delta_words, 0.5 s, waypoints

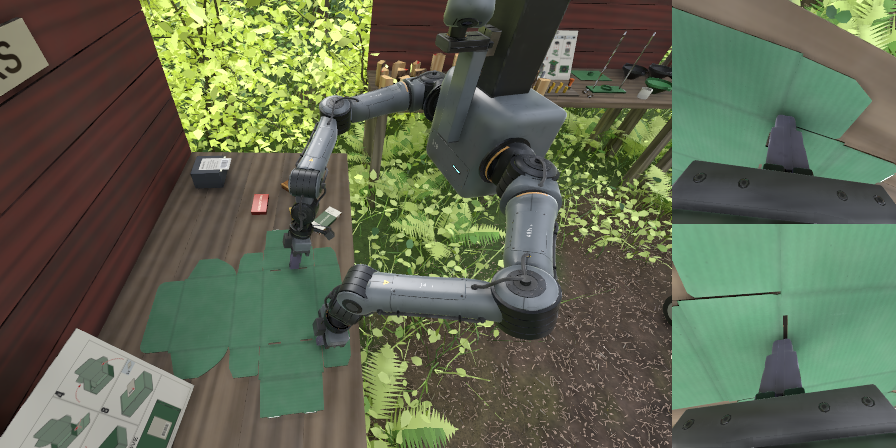R -114 836 635, -20 96 -20, 28 -14 -95, 0. L -19 836 389, -28 96 6, 21 12 -97, 0. Base. Camera 855, 1 72 70, 100 -2 0

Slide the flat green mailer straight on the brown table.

R right 10 down 6 away 29 tipaway 0 open 1 L right 46 down 6 away 45 tipaway 1 open 1 B500500500
